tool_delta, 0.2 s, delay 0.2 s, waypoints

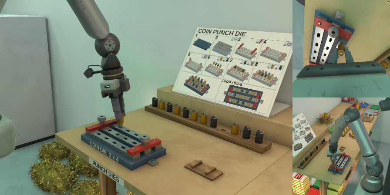R -80 325 866, 16 99 -5, 29 0 96, 22. Base. Camera 405, 0 29 96, 100 -1 0

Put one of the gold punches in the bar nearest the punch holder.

R502500508500499499478 B500500500
